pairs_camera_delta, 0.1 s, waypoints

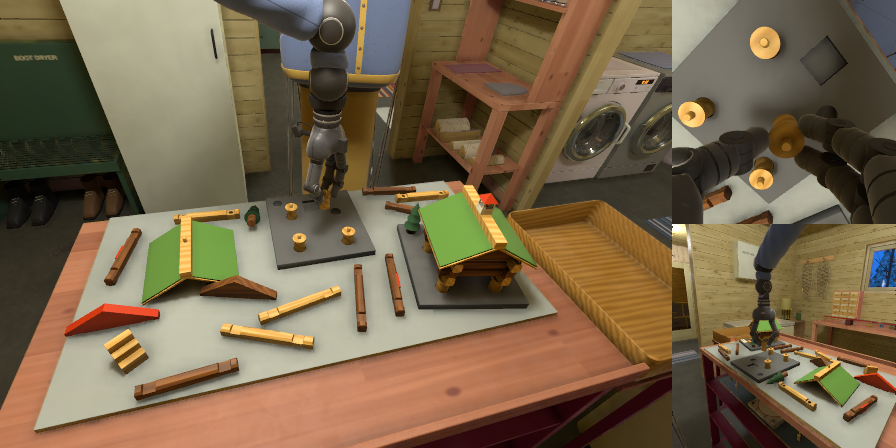R -28 -78 837, -5 76 64, 50 -54 68, 22, tips 0 -24 176, 15 21 178, -15 20 178. Base. Camera 617, 5 -76 -65

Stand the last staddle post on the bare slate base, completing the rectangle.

position x=+27 y=-12 z=+46 rotation rx=+0.8 ry=+1.0 rz=+1.2 grip=-15 thumb thumb_x=+0 thumb_y=+7 thumb_z=-2 index index_x=+0 index_y=-5 index_z=-2 middle middle_x=+0 middle_y=-6 middle_z=-2 | base forward=+0 left=+1 turn_left=+0.0
